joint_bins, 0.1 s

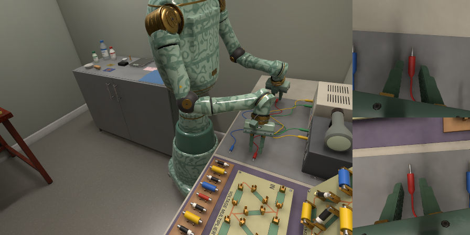R joints 22 14 -30 85 45 -124 149, 435 -245 35, 6 -33 -94, -99 -17 -1, 26. L joints 23 14 -34 84 47 -127 154, 430 233 34, 6 36 -93, 99 -16 0, 26. Torso joints 439. Base. Camera 536 -893 641, -50 66 -56, 84 53 -11

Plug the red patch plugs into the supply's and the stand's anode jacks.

128 129 126 125 126 134 126 61 129 129 125 125 127 134 127 61 128 128 128 128
